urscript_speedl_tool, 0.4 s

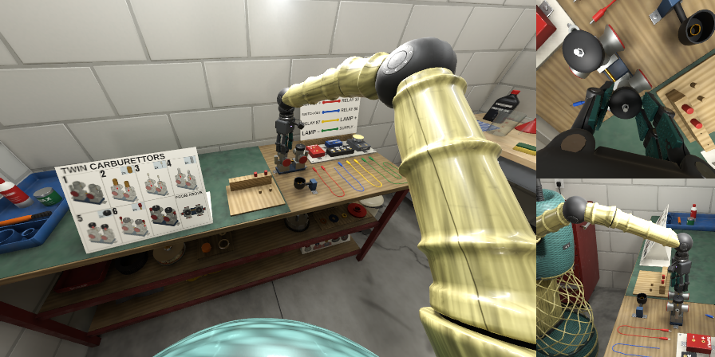R 80 448 797, 0 100 1, -61 0 -80, 48. Camera 591, 0 63 78, 100 0 0

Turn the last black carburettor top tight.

speedl(in_tool([-0.001, 0.002, 0.000, 0.00, 0.01, -0.01]), a=5)
rq_move(118)
